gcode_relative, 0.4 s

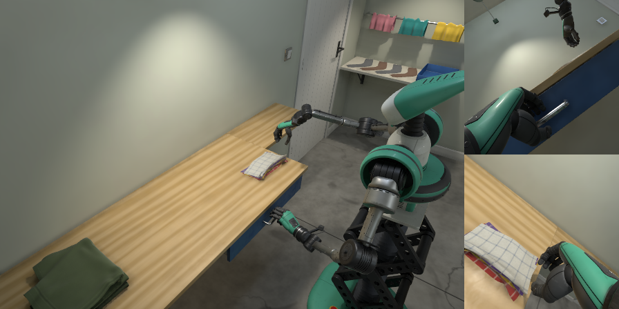R 618 -127 977, -1 8 -100, 100 5 -1, 36, tips 15 21 124, 21 72 125, 4 73 125, -12 73 121, -28 75 109. L 432 208 783, 80 -20 -56, -55 14 -83, 31, tips 15 -24 125, 21 -70 125, 4 -70 125, -13 -71 121, -28 -72 109. Base. Camera -80 1282 1924, 49 -67 -56, -80 -60 1

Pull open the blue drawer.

T1 G91 G1 X0.0 Y0.0 Z0.0 A0.0 B0.0 C0.0 S36.6
T2 G91 G1 X3.3 Y-0.2 Z-2.1 A0.0 B0.0 C0.0 S31.4
